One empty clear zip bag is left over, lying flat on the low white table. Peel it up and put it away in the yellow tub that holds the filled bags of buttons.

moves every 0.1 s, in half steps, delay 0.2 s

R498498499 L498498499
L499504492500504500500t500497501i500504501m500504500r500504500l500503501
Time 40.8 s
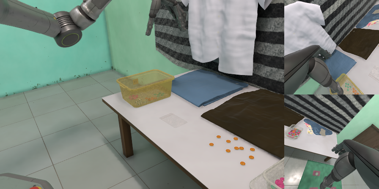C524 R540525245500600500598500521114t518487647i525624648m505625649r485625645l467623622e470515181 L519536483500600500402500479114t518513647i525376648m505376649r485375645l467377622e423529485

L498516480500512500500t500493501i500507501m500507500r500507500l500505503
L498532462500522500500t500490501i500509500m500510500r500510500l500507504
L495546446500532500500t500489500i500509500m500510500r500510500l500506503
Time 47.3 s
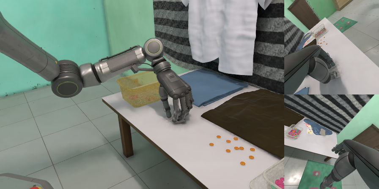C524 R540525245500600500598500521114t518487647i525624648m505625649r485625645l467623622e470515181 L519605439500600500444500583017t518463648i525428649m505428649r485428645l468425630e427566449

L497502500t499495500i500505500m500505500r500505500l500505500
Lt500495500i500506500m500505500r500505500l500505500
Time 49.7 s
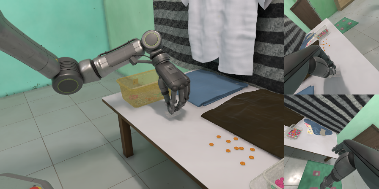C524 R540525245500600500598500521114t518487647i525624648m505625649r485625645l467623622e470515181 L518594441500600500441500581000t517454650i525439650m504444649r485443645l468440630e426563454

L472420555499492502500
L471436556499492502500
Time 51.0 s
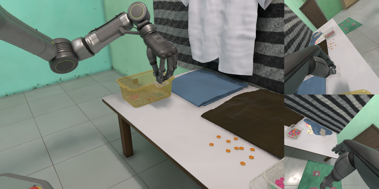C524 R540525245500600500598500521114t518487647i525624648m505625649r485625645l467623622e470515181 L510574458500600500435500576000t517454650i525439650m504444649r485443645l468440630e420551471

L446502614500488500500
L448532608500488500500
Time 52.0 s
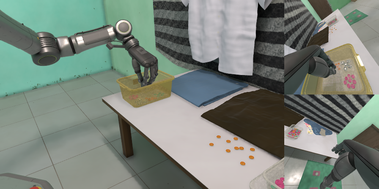C524 R540525245500600500598500521114t518487647i525624648m505625649r485625645l467623622e470515181 L495595490500600499425500566000t517454650i525439650m504444649r485443645l468440630e400545482

hold
L498504499
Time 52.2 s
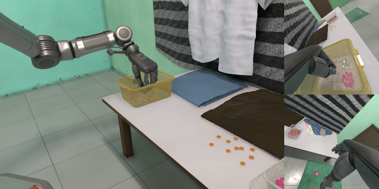C524 R540525245500600500598500521114t518487647i525624648m505625649r485625645l467623622e470515181 L494600490500600500424500565000t517454650i525439650m504444649r485443645l468440630e400548480

hold
hold
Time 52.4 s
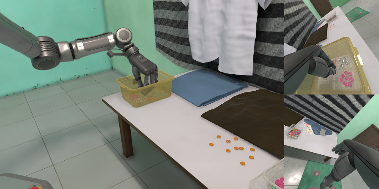C524 R540525245500600500598500521114t518487647i525624648m505625649r485625645l467623622e470515181 L494602490500600500424500565000t517454650i525439650m504444649r485443645l468440630e400549479

hold
Lt502480493i500511496m501502499r500498500l499499500
Lt502492496i500501499m501494500r499492500l499494500
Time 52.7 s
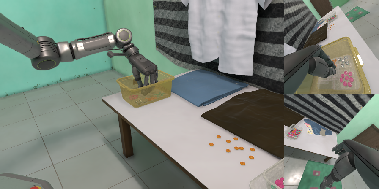C524 R540525245500600500598500521114t518487647i525624648m505625649r485625645l467623622e470515181 L494602490500600500424500565000t517454650i525439650m504444649r485443645l468440630e400549479

Lt501505498i500489501m500484501r500491499l498487501
Lt500510499i499486501m500484501r500487500l500485500
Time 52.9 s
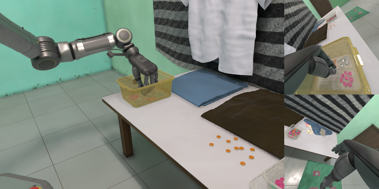C524 R540525245500600500598500521114t518487647i525624648m505625649r485625645l467623622e470515181 L494602490500600500424500565000t517453649i526439650m505442649r485440645l467438630e400549479

Lt500513500i500485500m500488500l501491500
Lt500507501i500495499r500492500l501495499
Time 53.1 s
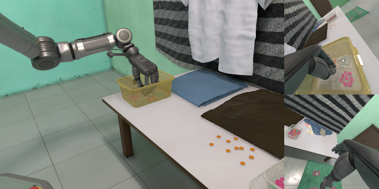C524 R540525245500600500598500521114t518487647i525624648m505625649r485625645l467623622e470515181 L494602490500600500424500565003t518454647i525433650m505433649r485435644l466430631e400549479

Lt500502500m500499500r500496500
hold
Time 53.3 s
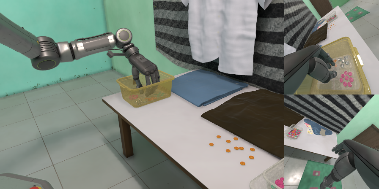C524 R540525245500600500598500521114t518487647i525624648m505625649r485625645l467623622e470515181 L494602490500600500424500565020t518463648i525424650m505426649r485428645l467424630e400549479

Ll500499500
hold
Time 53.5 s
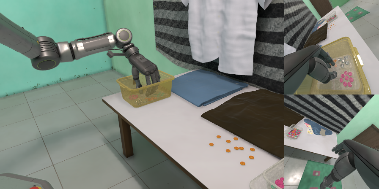C524 R540525245500600500598500521114t518487647i525624648m505625649r485625645l467623622e470515181 L494602490500600500424500565021t518463648i525425650m505426649r485425645l467422630e400549479

hold
L500480500t500503500i500497500m500496500r500497500l500497500
L500460500t500507500i500494500m500493500r500493500l500493500
L500424500t500510500i500491500m500490500r500490500l500490500
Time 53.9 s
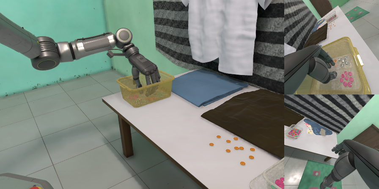C524 R540525245500600500598500521114t518487647i525624648m505625649r485625645l467623622e470515181 L494601490500600500424500565022t518464648i525424649m505425649r485424645l467422630e400549479

L499396502t500511500i500490500m500490500r500489500l500489500
L499380502500498500500m500493500
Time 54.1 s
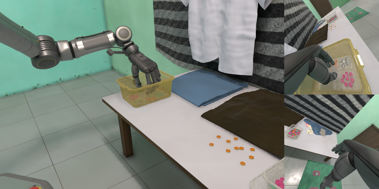C524 R540525245500600500598500521114t518487647i525624648m505625649r485625645l467623622e470515181 L494598490500600500424500565030t518468648i525420650m505420649r485420645l468417630e400548480

L499378502
L500390500
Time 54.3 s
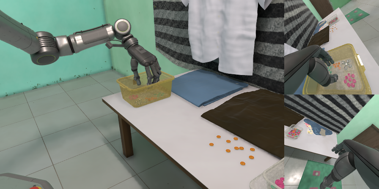C524 R540525245500600500598500521114t518487647i525624648m505625649r485625645l467623622e470515181 L494590491500600500424500565043t518475648i525414650m505414649r485413645l468410630e399544483

L500408500
L498440499
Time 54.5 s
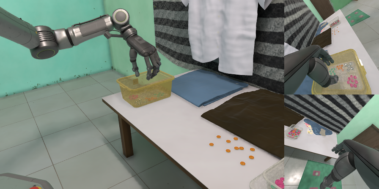C524 R540525245500600500598500521114t518487647i525624648m505625649r485625645l467623622e470515181 L495577491500600500423500564048t518477648i525412650m505412649r485411645l468408630e398537487

L498468499
hold
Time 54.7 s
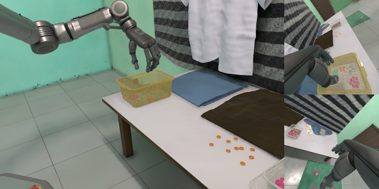C524 R540525245500600500598500521114t518487647i525624648m505625649r485625645l467623622e470515181 L494572491500600500423500564048t518477648i525412650m505412649r485411645l468408630e398535489

hold
hold
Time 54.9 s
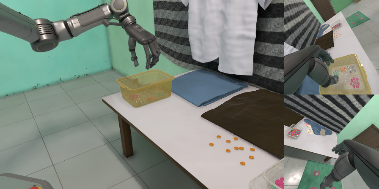C524 R540525245500600500598500521114t518487647i525624648m505625649r485625645l467623622e470515181 L494570490500600500423500564048t518477648i525412650m505412649r485411645l468408630e398533490

hold
hold
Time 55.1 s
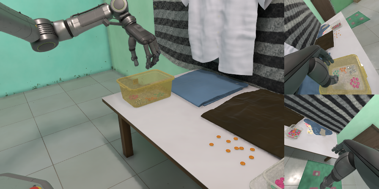C524 R540525245500600500598500521114t518487647i525624648m505625649r485625645l467623622e470515181 L494570490500600500423500564048t518477648i525412650m505412649r485411645l468408630e398533490

hold
hold
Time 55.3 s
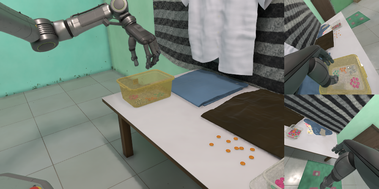C524 R540525245500600500598500521114t518487647i525624648m505625649r485625645l467623622e470515181 L494570490500600500423500564048t518477648i525412650m505412649r485411645l468408630e398533490

hold
hold
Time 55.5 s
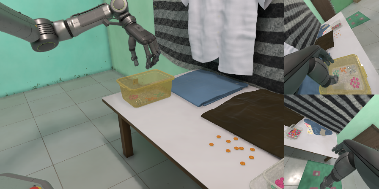C524 R540525245500600500598500521114t518487647i525624648m505625649r485625645l467623622e470515181 L494570491500600500423500564048t518477648i525412650m505412649r485411645l468408630e398533490

hold
hold
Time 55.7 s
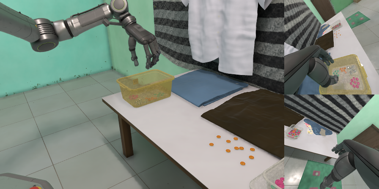C524 R540525245500600500598500521114t518487647i525624648m505625649r485625645l467623622e470515181 L494570491500600500423500564048t518477648i525412650m505412649r485411645l468408630e398533490

done
